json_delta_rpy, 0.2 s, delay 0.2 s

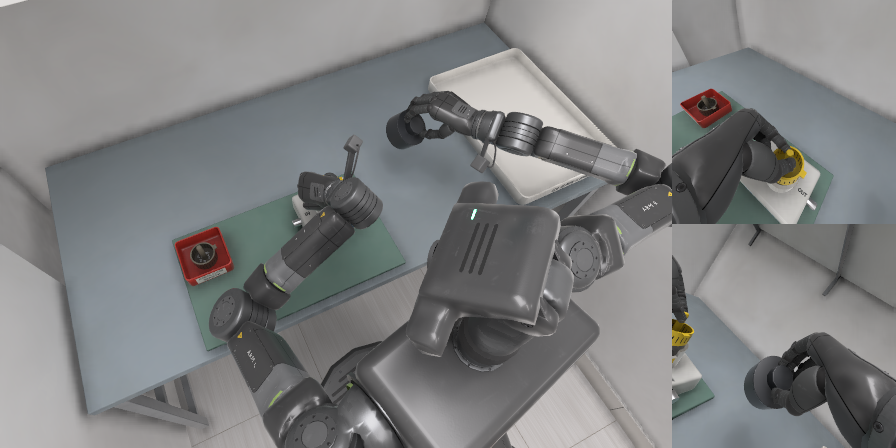R 415 -331 1080, 58 18 -79, 76 23 61, 30, tips 14 25 124, 20 71 125, 4 70 125, -12 66 122, -28 68 109. L 455 -103 1030, 37 -55 -75, -75 -65 11, 2, tips 15 -34 125, 16 -56 126, 7 -46 63, -10 -43 56, -22 -41 51. Base. Camera 3 218 1825, 38 -30 -88, -62 -79 0

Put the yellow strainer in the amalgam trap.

{"right": {"grip": 0.16}, "left": {"position": {"x": 0.1, "y": 0.2, "z": -4.6}, "rotation": {"roll": -1.2, "pitch": 1.9, "yaw": 0.2}, "grip": 0.00}}
